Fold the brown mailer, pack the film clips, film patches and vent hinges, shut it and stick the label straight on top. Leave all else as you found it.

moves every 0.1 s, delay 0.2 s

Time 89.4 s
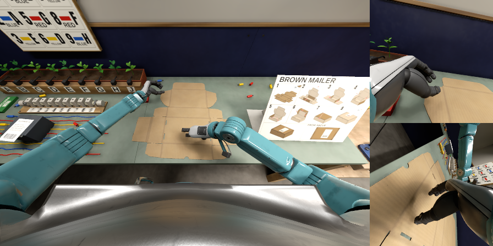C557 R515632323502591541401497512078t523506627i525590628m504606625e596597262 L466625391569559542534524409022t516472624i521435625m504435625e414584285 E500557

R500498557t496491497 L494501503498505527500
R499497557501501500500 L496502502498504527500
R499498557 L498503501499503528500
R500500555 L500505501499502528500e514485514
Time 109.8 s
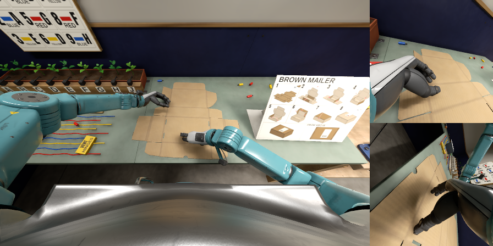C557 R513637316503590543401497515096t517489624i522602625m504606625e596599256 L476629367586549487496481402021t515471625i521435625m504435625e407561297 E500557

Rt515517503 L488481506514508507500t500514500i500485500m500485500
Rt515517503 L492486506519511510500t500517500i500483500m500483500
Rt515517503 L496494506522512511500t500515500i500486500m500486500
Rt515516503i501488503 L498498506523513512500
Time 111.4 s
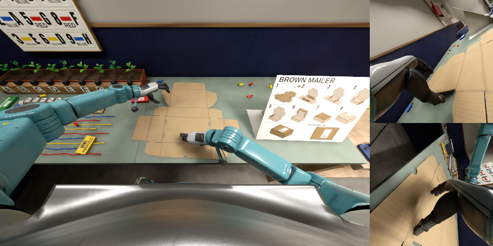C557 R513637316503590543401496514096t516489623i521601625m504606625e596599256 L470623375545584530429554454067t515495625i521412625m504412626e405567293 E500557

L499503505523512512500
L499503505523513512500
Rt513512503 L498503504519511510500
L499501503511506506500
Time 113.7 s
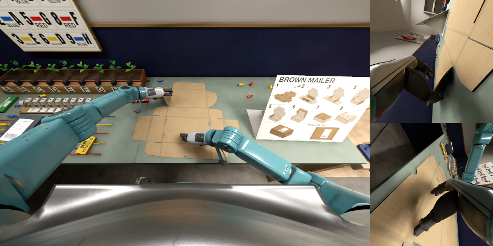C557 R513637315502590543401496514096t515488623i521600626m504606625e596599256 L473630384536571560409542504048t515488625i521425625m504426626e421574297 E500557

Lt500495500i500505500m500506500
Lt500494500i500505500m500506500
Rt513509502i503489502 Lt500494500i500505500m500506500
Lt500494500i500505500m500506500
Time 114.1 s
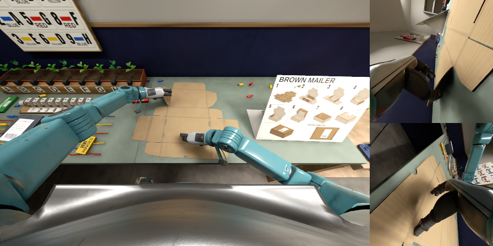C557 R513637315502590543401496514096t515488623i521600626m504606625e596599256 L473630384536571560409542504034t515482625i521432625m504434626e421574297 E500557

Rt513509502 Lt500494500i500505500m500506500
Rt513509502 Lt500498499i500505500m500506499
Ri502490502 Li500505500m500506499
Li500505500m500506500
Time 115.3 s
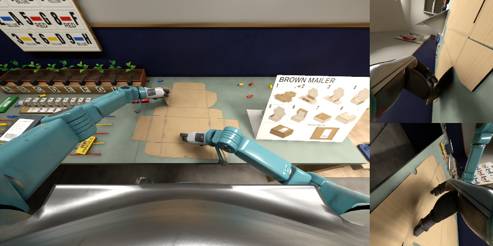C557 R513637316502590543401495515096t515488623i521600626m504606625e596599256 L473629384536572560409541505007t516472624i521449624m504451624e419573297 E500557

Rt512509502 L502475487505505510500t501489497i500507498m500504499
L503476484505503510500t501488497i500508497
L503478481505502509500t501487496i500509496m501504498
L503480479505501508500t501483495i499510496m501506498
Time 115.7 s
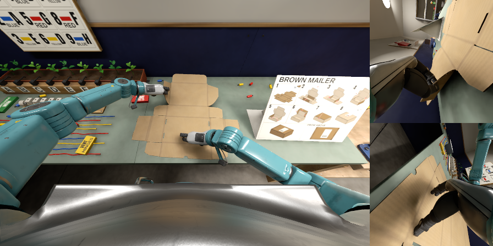C557 R513637315502590543401495515096t515488623i521600626m504606625e596599256 L474621380532572561406530514000t516466623i520452623m504453623e409566296 E500557

L502482478505501507500
Rt512510503 L502484476505500507500
L502486475505500506500
L501489473504500505500
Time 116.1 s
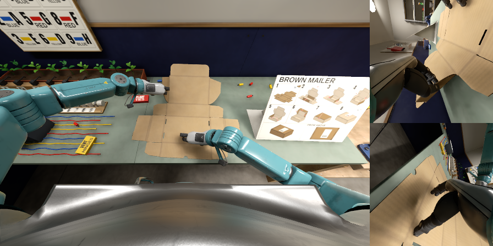C557 R513637315502590543401495515096t515487623i521600626m504606625e596599256 L474611370523570568403516517000t516467624i521454624m504454624e396551293 E500557

L500492472504500504500
L501494472504499504500
L500496472504499503500t501481493i499507497e503463503
R504515499 L499498472504499503500e505470503
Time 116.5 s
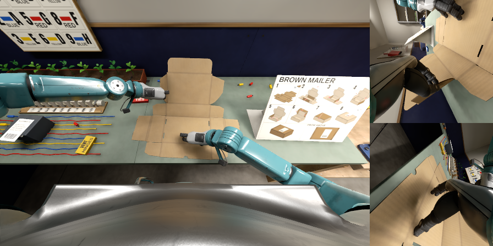C557 R513637315502591542401495515096t515488623i521600626m504606625e596599256 L475606359518566573402508517000t516468624i521455623m504454624e393537293 E500557

L499500473504499503500e501481500
L499501483e499491499
Le500497500
hold
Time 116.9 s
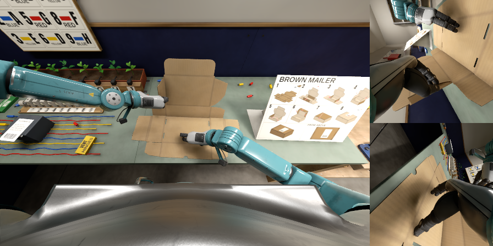C557 R513637315502591542401495515096t515488623i521600626m504606625e596599256 L475605347514561578401503516000t515468624i522455623m504454624e394528293 E500557

hold
L500499513497503498500
L499499525495506495500
L496502529495506494500t503481493
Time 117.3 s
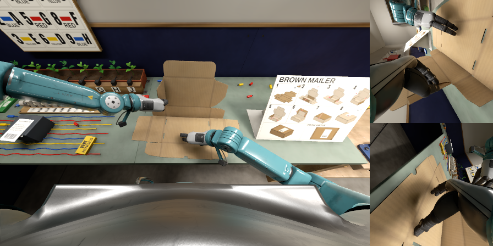C557 R513637315502591542401495515096t515488623i521600626m504606625e596599256 L475606347515562577401503517000t515468624i522455624m504454624e393530293 E500557

L493504527496505494500
L493506526496505494500e501550489
Rt513509502 L494508528495505492500
Rt513508502 L496508525496505491500
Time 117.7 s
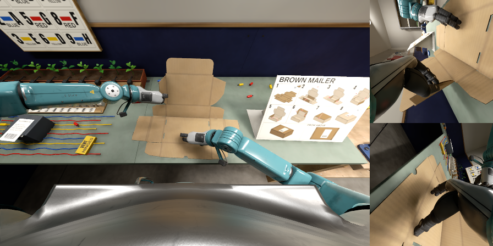C557 R513637315502591542401496515096t515488623i521600626m504606625e597599256 L474607358527565571404512525000t516467624i522455624m504453625e390553287 E500557

L497505515498502494500
hold
Li497508496m501507496
hold
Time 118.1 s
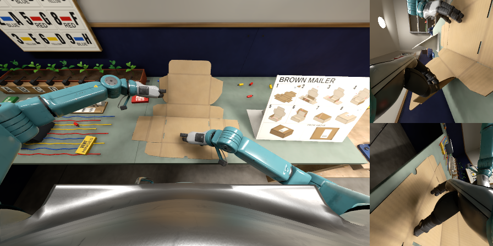C557 R513637315502591542401496515096t515488623i521600626m504606625e596599256 L472609365537566566407523529000t516467624i522455624m504454625e394561287 E500557

hold
hold
L500500501500500500500t502484494i500507497
Lt501492498i500503499m499503499
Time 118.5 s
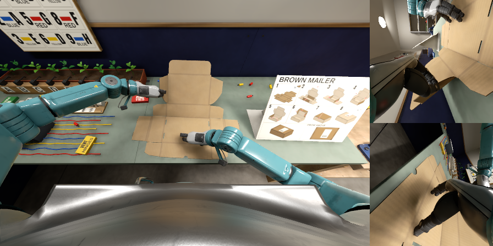C557 R513637315502590543401496515096t515488623i521600626m504606625e596599256 L472609366537565566407523529000t517467624i519454624m507454625e394561287 E500557

Lt500501500i501500500m500499500
Ri501490502 Li500499500
Lt500501500i500498500m501498500
Lt500501500i500497500m501498500
Lt500503500i500495500m501495500
Lt499509500i500485501m501485500
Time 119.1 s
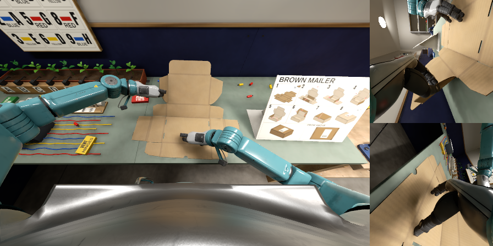C557 R513637315502590542401496515096t515488623i521600626m504606625e596599256 L472609366537565566407523529003t516470624i519453624m507452625e394561287 E500557

Ri502490502 Lt499513499i500480502m499482500
Rt512509502 Lt499512500i501483502m498488500
Lt500503500i501490501m498492500
Lt500497500m498496499
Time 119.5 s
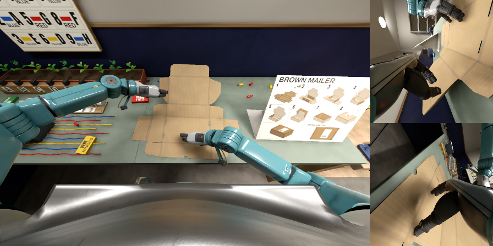C557 R513637315502590543401496514096t515488623i521600626m504606625e596599256 L472609366537565566407523529029t515480624i520437625m507435626e394561288 E500557

Rt511509502 Lt500493500i501498500m498497500
hold
Rt510509502
Rt510510502 L496497498500501498500
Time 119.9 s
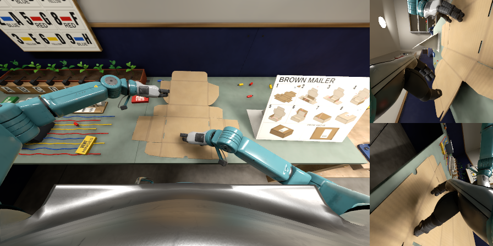C557 R513637315503590542401496515096t515488623i521600626m504606625e596599256 L472609366537565566407523529034t515479624i521431625m505430625e394561288 E500557

Rt510511503 L491492494500503496500t500499500
Rt509510503i503489502 L487489491499505495500
L486489490499505495500
Rt509510502 L484495496493498493500
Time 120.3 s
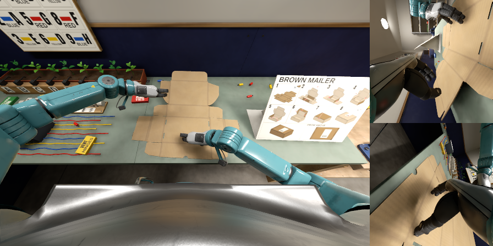C557 R513637315503591542401496515096t514488623i520600625m504606625e596599256 L470606364541564565409526532032t515477624i521430625m504430625e391562285 E500557

Rt508510502 L482504504484489491500
Rt508509502 L481509509478484489500
L481511510477483489500
Rt508508502 L482512510476483489500
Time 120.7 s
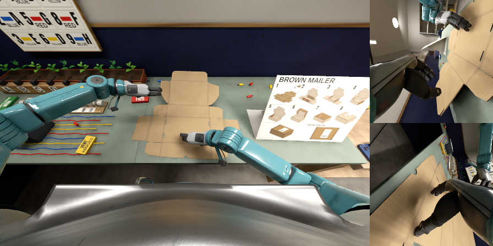C557 R513637315503591542401496515096t514488622i521601625m504606625e596599256 L463605362544568558411541520032t515476624i521430625m504430625e388562282 E500557

Rt507508502 L483512511476483489500
L485511512477483489500
L488512513477483488500
L492513513477483488500
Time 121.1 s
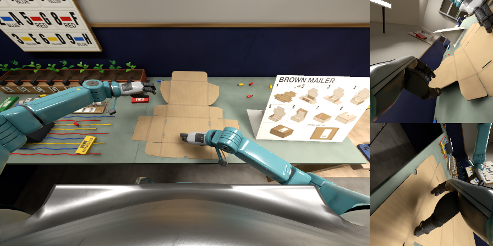C557 R513637315503591542401496516096t514488623i521601625m504606625e596599256 L455610365544579543419555481032t515476624i521430625m504430625e388562281 E500557

Rt507507502 L495514513477484488500
R503514500498500499500 L498513514478484487500
Rt506507501 L499513515478484487500
L502515515477484487500
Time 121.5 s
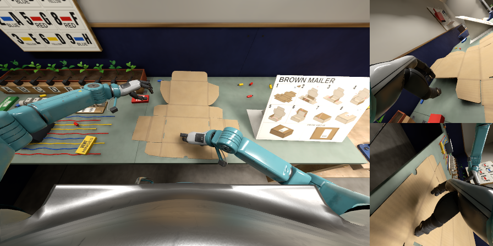C557 R513637315503591542401495516096t513488622i521601625m504606625e596599256 L452616370550582527438556444032t515476624i521430625m504430625e392564284 E500557

Rt506507501 L504515515477484487500
Rt506506501 L505515515478484486500
Rt506505501i504489503 L504515515478483486500
Rt506504501 L505516514478484486500
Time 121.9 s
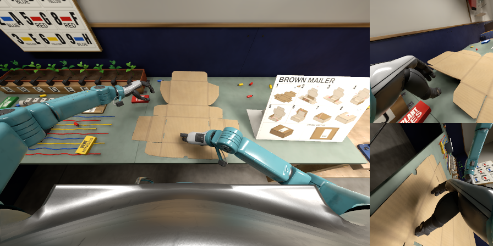C557 R513637315503591542401496516096t513488622i521601625m504606625e596599256 L454621375562577513465542416032t515476624i521430625m504430625e398565289 E500557

Rt506504500 L505516515478484487500
Rt506505501 L505516515478484487500
L505515514478484487500
L504511510484488490500
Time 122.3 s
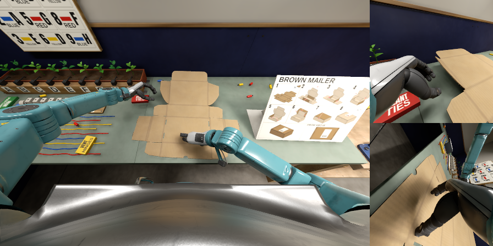C557 R513637315503591542401495516096t513487621i521600626m504606625e596599256 L456627381575566505493516402032t515476624i521430625m504430625e407567294 E500557

Ri504491502
L500502502
Ri504492501
hold
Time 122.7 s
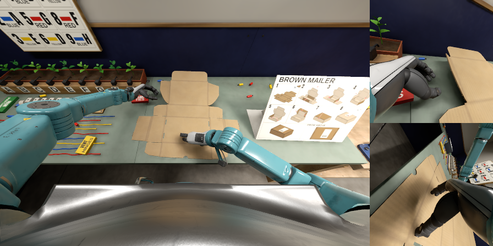C557 R513637315503591542401495516096t513487621i521600626m504606625e596599255 L458630384582558505507498400032t515476624i521430625m504430625e411567296 E500557

Ri504493501
Ri504492502
Ri504491502
Ri503490502
Ri503489502
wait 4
